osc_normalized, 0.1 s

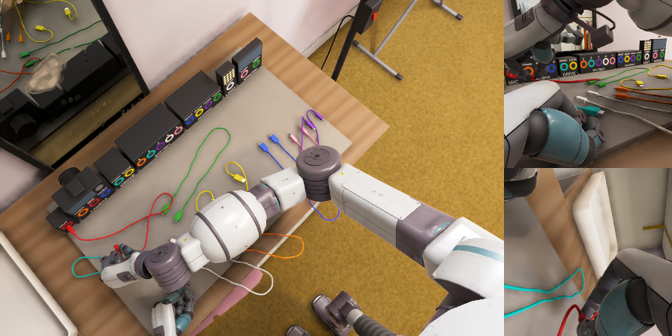R 697 283 75, 70 -10 -71, 17 98 3, 0, tips 21 45 153, 25 71 155, 9 56 79. L 484 238 -6, 14 -57 -81, -94 18 -28, 0, tips 48 -79 126, 30 -53 80, 8 -50 80. Base. Camera 374 84 1095, 22 -22 -95, -70 -71 0

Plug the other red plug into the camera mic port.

[0.000, -0.002, 0.004, 0.000, 0.000, 0.000, 1.00, 0.000, 0.000, 0.000, 0.000, 0.000, 0.000, 0.000, 0.000, 0.000, 0.000, 0.000, 0.000, 0.000, 0.000, 0.000, 1.00, 0.000, 0.000, 0.000, 0.000, 0.000, 0.000, 0.000, 0.000, 0.000, 0.000, 0.000, 0.000]
